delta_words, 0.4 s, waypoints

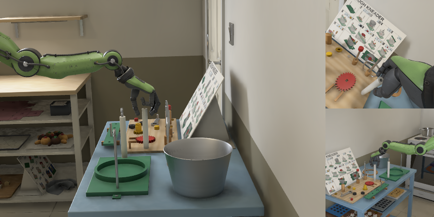R -79 422 1670, 0 100 0, 100 0 9, 34, tips 15 22 125, 24 71 125, 6 72 125, -10 41 66. Base. Camera 571, -1 24 97, 100 3 0

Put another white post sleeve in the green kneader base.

R right 0 tipaway 0 close 13t500508500i500495500m500495500r500500500 B500500500
